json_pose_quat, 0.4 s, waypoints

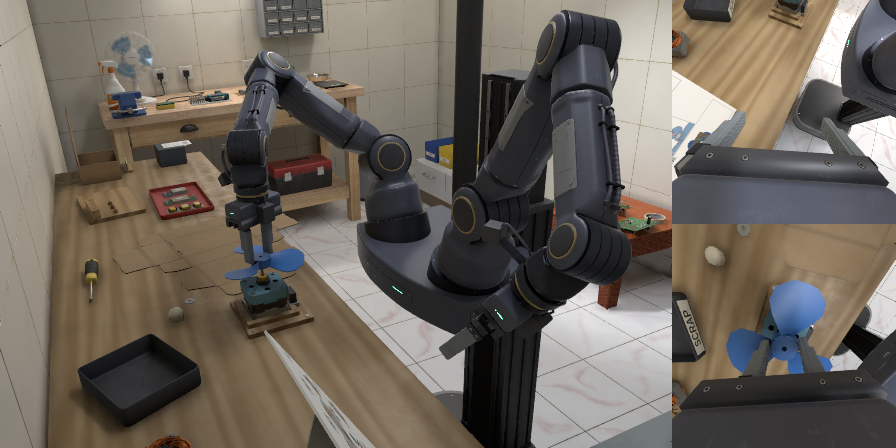R 438 -57 146, 0 0 -100, -90 -44 0, 41. L 262 426 178, 22 -61 -76, -94 -34 0, 110. Base. Camera 706 988 640, -36 -85 -38, -91 41 -5
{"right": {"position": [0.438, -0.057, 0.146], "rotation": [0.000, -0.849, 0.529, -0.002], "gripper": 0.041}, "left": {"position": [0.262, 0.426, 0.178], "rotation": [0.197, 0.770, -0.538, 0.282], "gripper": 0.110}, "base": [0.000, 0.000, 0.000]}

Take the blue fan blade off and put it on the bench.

{"right": {"position": [0.437, -0.047, 0.178], "rotation": [0.001, -0.849, 0.528, -0.003], "gripper": 0.034}, "left": {"position": [0.261, 0.426, 0.178]}}
